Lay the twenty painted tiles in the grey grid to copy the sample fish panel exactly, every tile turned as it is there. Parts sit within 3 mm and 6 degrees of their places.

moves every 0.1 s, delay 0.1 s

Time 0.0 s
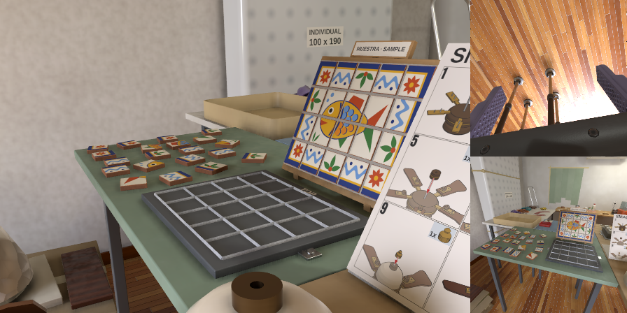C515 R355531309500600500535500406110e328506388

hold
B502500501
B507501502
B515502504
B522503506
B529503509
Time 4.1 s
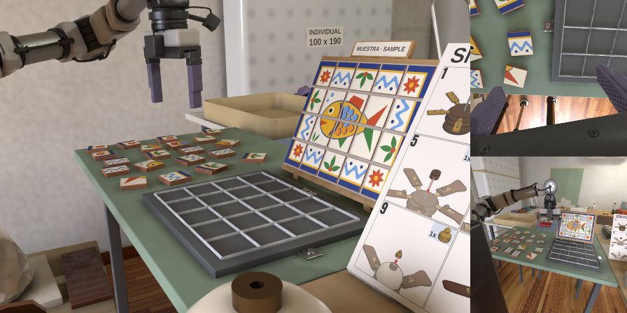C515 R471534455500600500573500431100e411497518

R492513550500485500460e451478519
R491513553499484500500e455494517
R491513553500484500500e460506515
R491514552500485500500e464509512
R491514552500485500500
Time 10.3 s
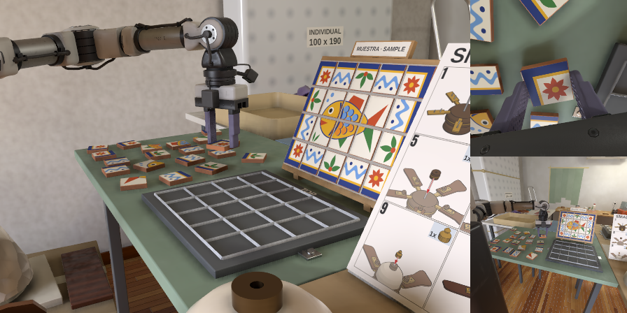C515 R493561478499600500574501433051e416505517

R526501454499517500500
R523502459499516500500
R518502467500515499500e524501479
R513501477500512499500e517499484
R508501485500508500500e511499489
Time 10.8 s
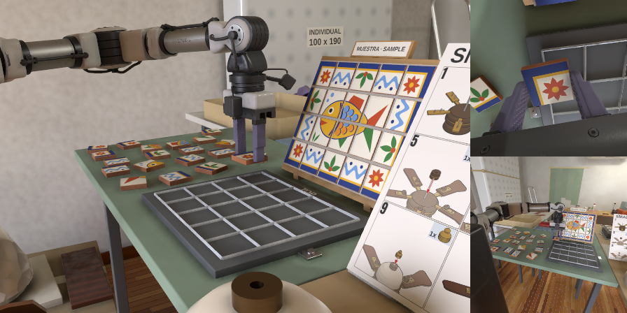C515 R506562457499600500551500414051e432506504

R504501492500504500500e506500494
Re502499498
hold
hold
R500506502
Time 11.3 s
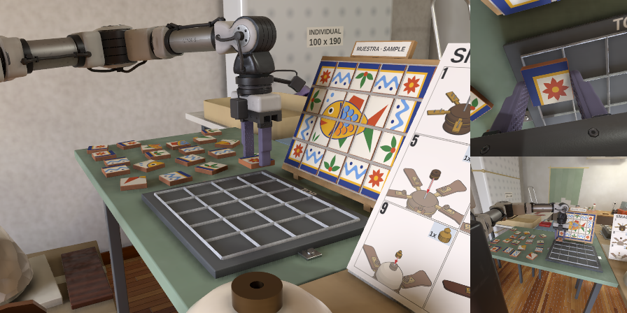C515 R508562454499600500546500411051e433506503

R500513503500499500500
R500516502
R500514502
R500510501
R500507500
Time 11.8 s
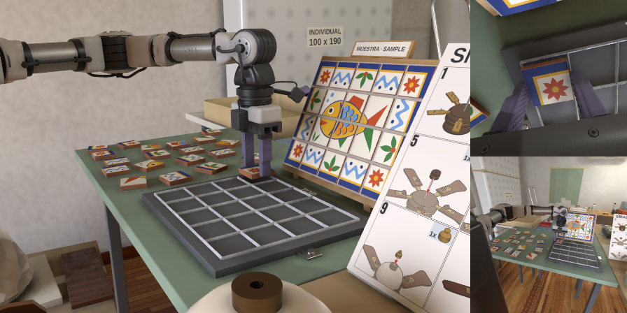C515 R508569455499600500547500412051e433510503

R500504500
R500502500500500500510
R500501500500500500509
hold
hold
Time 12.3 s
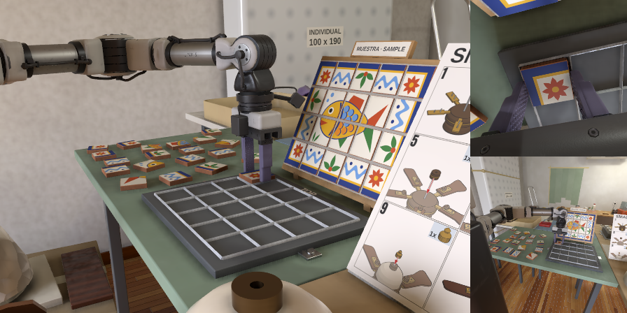C515 R508571455499600500547500412061e433511503

hold
hold
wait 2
R500492500
R500485502
R498482509e496488504
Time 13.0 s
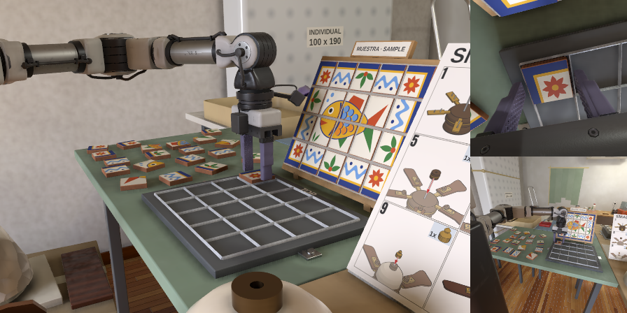C515 R508567455500600500547500412060e433510503

R494483519500499500500e490488510
R490485530e483492516
R488489539e477494520
R486493546e473497522
R485496551e471499522
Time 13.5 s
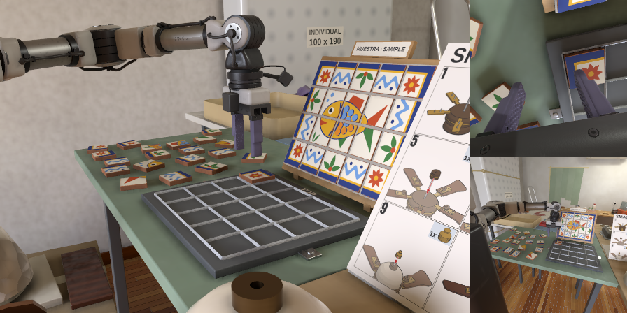C515 R502560473500600500548500412060e422505512

R484500552500499500500e470502521
R484503553e472502518
R484505553e472501516
R485507551e473504514
R487507545e477503511
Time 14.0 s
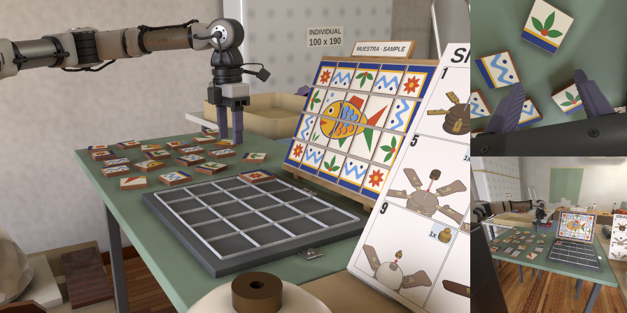C515 R493562501500600500548500412060e406507522

R489507537
R492506526501499500500
R495504517
R498502508
hold
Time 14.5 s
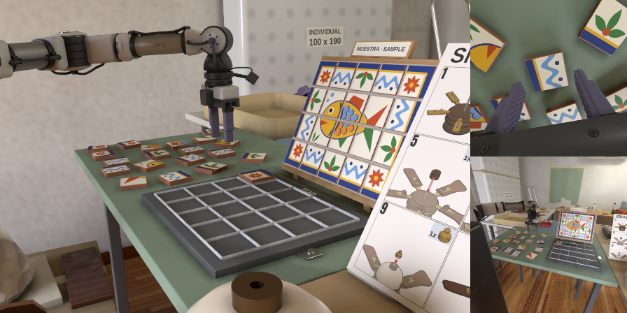C515 R488565514500600500549500413060e400508525

R500500500
hold
R500501500
R500507500
R499513499
R499516499
R500515500
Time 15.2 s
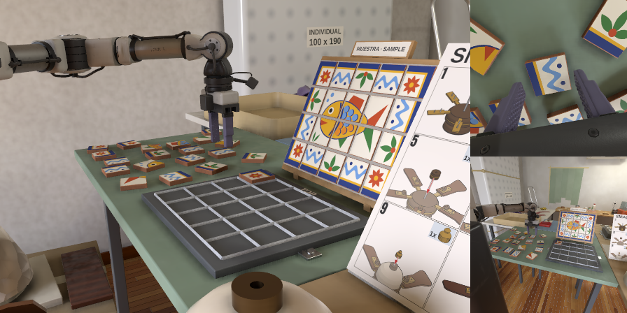C515 R488569513500600501549501413060e399511525

R500512500
R500508500
R500504500
R500502500500500500487
hold
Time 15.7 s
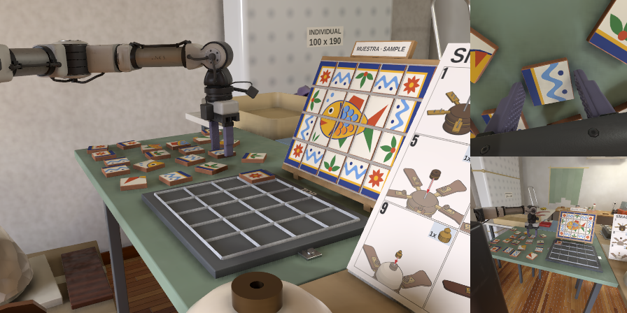C515 R488573513500600500549501413060e399513525

hold
hold
R500499500
R500492500e501492500
R500484499500501500494
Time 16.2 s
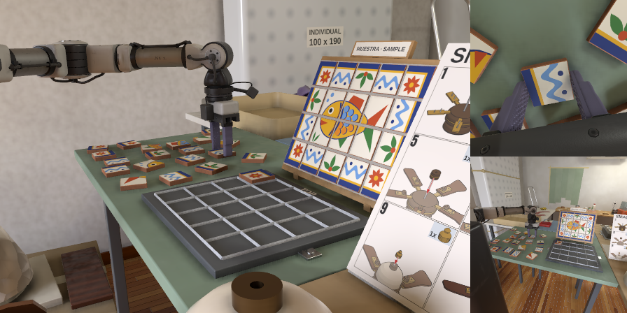C515 R488572513500600500549501413051e399512525

R503481491500507500500
R506481481500514500500
R511484469500522501500
R513488460500528501500e522494490
R516493453499531500500e524495488
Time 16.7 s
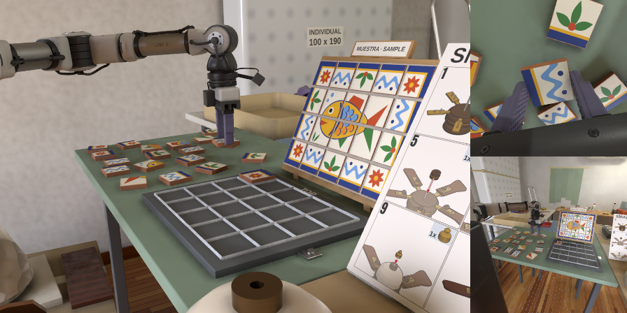C515 R493563501499600501520501402051e406508522

R517496448499531500500e527496485
R518499446500531500500e530498482
R519499446500531500500
R518500447499531500500
R518501447499531500500e531501475
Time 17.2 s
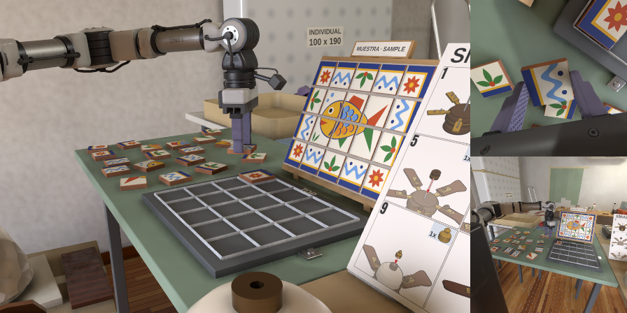C515 R503562472499600500461499408051e423507512

R518502447500531499500e532501472
R518502447500530499500e529501471
R515502454499529500500e526501472
R512502463499527500500e522502475
R509501473500520499500
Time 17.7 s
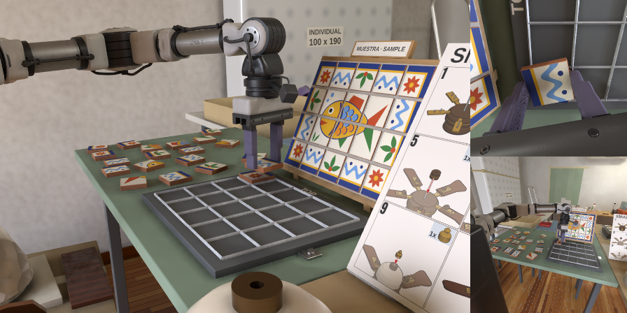C515 R513563447499600500418499443051e439508497

R506502483500513499500
R503501492500507500500
hold
hold
R500499500
hold
